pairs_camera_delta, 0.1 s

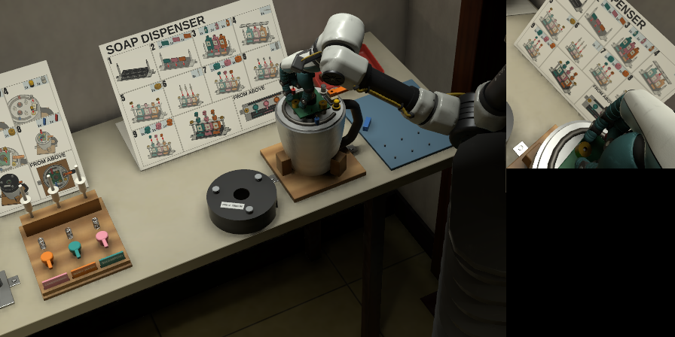R 91 -145 1776, 1 76 65, -67 -48 57, 9, tips 14 30 124, 16 64 126, 7 43 67, -10 41 60, -21 40 54. Base. Camera 2150, -7 -71 -70

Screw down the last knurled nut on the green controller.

position x=-1 y=+1 z=+1 rotation rx=-2.5 ry=-19.4 rz=-18.6 grip=-5 thumb thumb_x=+1 thumb_y=+4 thumb_z=+1 index index_x=+0 index_y=-5 index_z=+0 middle middle_x=-1 middle_y=+0 middle_z=+8 ring ring_x=+0 ring_y=-1 ring_z=+6 little little_x=+1 little_y=-1 little_z=+5 | base forward=+0 left=+0 turn_left=+0.0
